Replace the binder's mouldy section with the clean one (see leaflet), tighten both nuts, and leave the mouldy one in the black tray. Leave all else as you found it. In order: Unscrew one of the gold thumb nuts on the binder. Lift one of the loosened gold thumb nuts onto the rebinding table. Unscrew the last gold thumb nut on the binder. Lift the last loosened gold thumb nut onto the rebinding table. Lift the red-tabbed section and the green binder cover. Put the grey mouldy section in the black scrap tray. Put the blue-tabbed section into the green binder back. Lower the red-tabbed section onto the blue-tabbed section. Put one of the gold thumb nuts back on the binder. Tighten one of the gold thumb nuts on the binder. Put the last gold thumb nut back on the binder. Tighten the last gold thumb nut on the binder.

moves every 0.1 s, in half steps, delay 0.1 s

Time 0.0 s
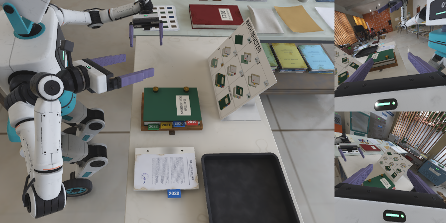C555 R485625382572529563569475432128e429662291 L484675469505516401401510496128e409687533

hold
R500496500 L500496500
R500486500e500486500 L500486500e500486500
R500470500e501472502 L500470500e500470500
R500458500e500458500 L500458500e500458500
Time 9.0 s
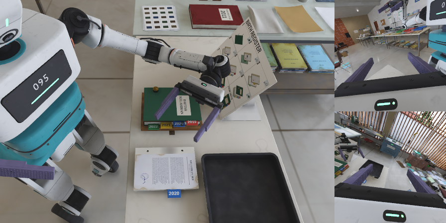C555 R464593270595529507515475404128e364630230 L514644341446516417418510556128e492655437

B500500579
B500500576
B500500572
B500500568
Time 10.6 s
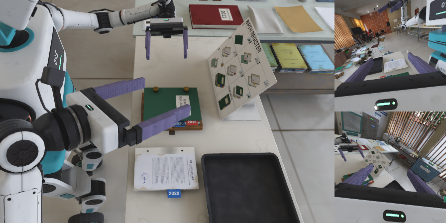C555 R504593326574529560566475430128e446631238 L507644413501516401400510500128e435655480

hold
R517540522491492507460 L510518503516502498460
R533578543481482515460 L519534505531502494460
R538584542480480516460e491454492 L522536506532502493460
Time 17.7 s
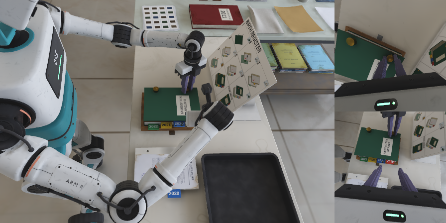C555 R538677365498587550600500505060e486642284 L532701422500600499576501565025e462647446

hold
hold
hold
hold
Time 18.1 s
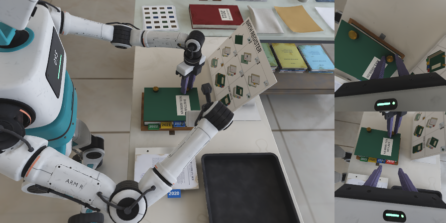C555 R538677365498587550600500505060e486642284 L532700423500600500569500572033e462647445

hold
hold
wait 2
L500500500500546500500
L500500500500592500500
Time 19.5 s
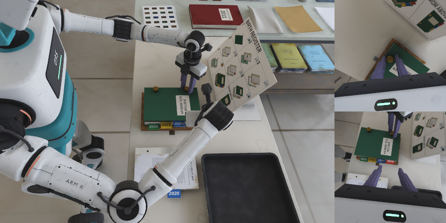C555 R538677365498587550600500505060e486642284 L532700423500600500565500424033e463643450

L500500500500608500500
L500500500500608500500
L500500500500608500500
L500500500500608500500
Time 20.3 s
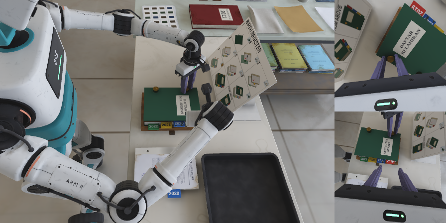C555 R538677365498587550600500505060e486642284 L532700423500600500414500448033e463637453

L500500500498608501500
L501500502498608501500
L500500500500608500500
L499500498500608500500
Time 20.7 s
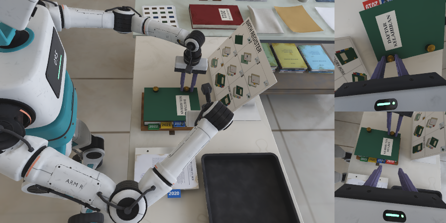C555 R538677365498587550600500505060e486642284 L532700423500600500401500517033e464635454

L500500500501608502500e499498498
L500500500501608502500
L500500500500608500500
L501498502500608500500
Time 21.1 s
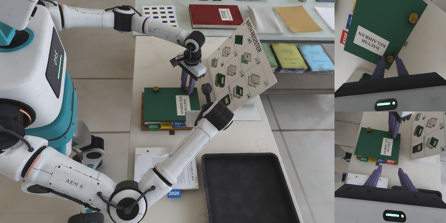C555 R538677365498587550600500505060e486642284 L532700423500600500454500589033e464634455

L498500501501608502500
L499500498500600500500
L500500500500564500500
hold
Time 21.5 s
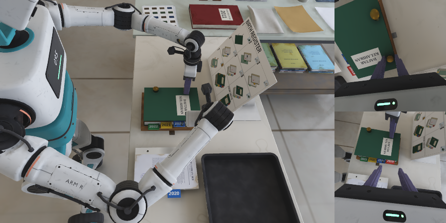C555 R538677365498587550600500505060e486642284 L532700423500600500517500599033e464632455

hold
L500500500500500500487
hold
hold
hold
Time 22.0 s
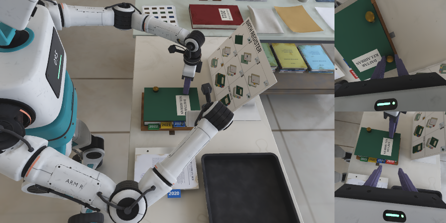C555 R538677365498587550600500505060e486642284 L532700423500600500521500598033e464632455

hold
L501500502
hold
L501500502500500500493
L501500502500500500504
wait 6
L501500502500454500500
L501500502500408500500
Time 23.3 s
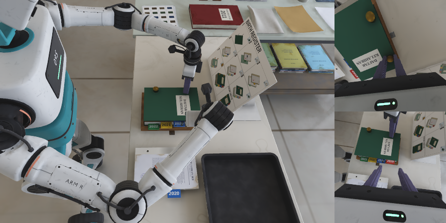C555 R538677365498587550600500505060e486642284 L532700423500600500517500598025e464632455

L501500502500392500500
L501500502500390500500
L501500502502390499500e498514497
L501500502502390499500
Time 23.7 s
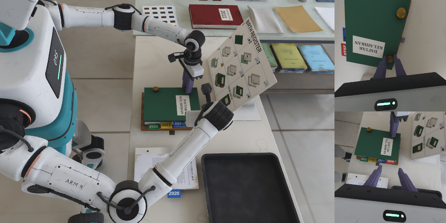C555 R538677365498587550600500505060e486642284 L532700423499600500441500581025e464634454

L502500499500390500500
L502500499499392498500
L502500499499392498500
L503500500499392498500
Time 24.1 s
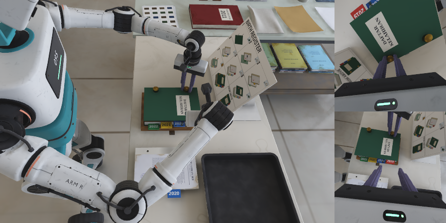C555 R537677365498587550600500505060e486642284 L532700423500600500403500522025e464635454

L503500500499392498500
L503500500502392499500
L503500500502390499500e498514491
L503500500500390497500
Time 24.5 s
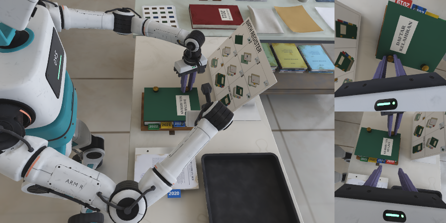C555 R537677365498587550600500505060e486642284 L532700423499600500417499445025e464637453

L503500500500392497500
L503500500500392497500
L503500500500392497500
L503500500502392499500
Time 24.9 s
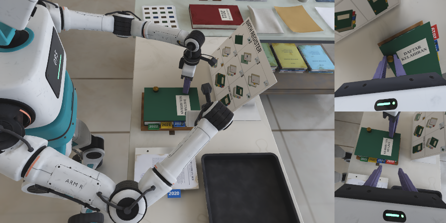C555 R537677365498587550600500505060e486642284 L532700423499600500484500401025e463639452

L503500500500392500500
L503500500502392499500
L503500500502392499500e497516490
L503500500500392497500
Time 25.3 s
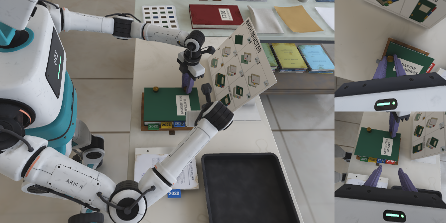C555 R537677365498587550600500505060e486642284 L532700423499600500561500421025e463641451

L503500500500392497500
L503500500499390498500
L503498500499390498500
L503498500500392500500
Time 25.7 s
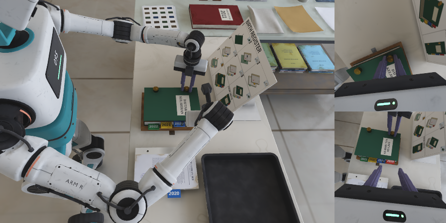C555 R538677365498587550600500505060e486642284 L532700423500600500600500501025e462645448

L503498500502392499500e496516482
L503498500502400499510
L503498500499438498508
L503498500499478498500
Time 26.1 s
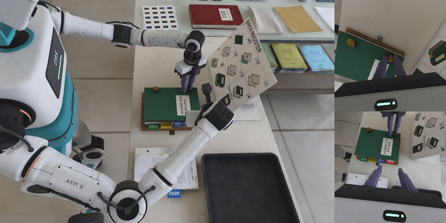C555 R538677365498587550600500505060e486642284 L532700423499600500577501564025e462647446

L500502500500496500500
L499502498
hold
hold
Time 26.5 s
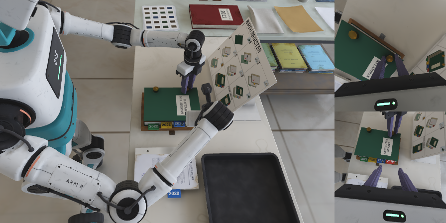C555 R538677365498587550600500505060e486642284 L532700423500600500570500572033e462647445

hold
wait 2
L498500501500546500500
L498500501500590500500
L501500502500606500500
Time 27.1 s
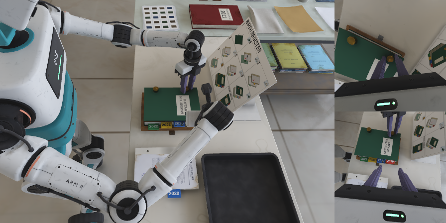C555 R538677365498587550600500505060e486642284 L532700423500600500584500554033e462647446

L502500499500608500500
L500500500500608500500
L500498500500608500500
L500498500500608500500
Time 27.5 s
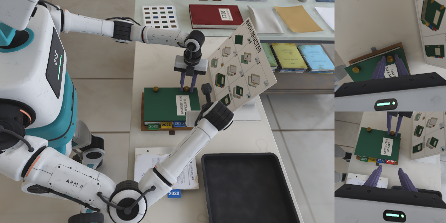C555 R538677365498587550600500505060e486642284 L532700423500600500597500476033e463644449

L500500500500608500500
L501500502500608500500e501494504
L500500500500608500500
L500502500500608500500
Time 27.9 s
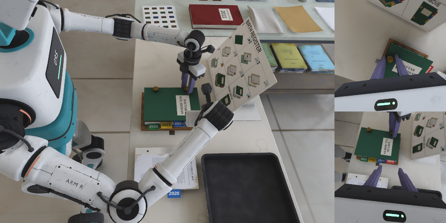C555 R538677365498587550600500505060e486642284 L532700423500600500549500413033e463641451

L500500500500608500500
L500500500500608500500
L500500500500608500500
L500500500501608502500
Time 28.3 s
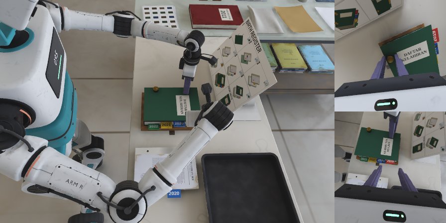C555 R538677365498587550600500505060e486642284 L532700423500600500469500405033e463639452

L500498500501608502500
L500500500498608501500
L500500500498608501500
L501500502500608500500e501496502
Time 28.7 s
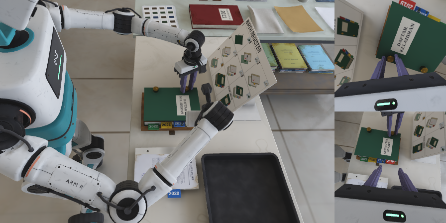C555 R538677365498587550600500505060e486642284 L532700423500600500410500457033e464636453

L500500500500608500500
L498500501500608500500
L500498500500608500500
L500500500501608502500
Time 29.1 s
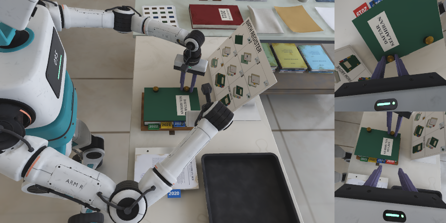C555 R538677365498587550600500505060e486642284 L532700423500600500407500536033e464635454

L500500500501608502500
L500500500500610500500
L500500500500608500500
L500500500500608500500
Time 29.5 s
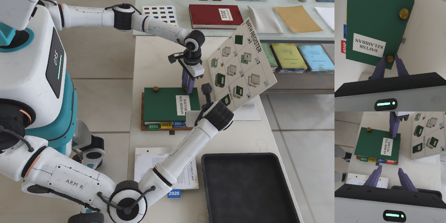C555 R538677365498587550600500505060e486642284 L532700423500600500463500593033e464633455

L502500499501602502500
L500500500501564502500
hold
hold
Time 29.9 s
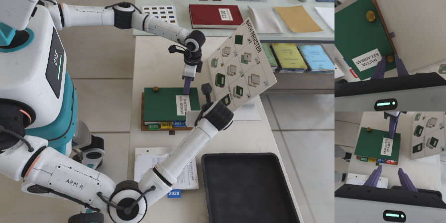C555 R538677365498587550600500505060e486642284 L532700423500600500521500598033e464631455

L500500500500500500487
hold
hold
hold
hold
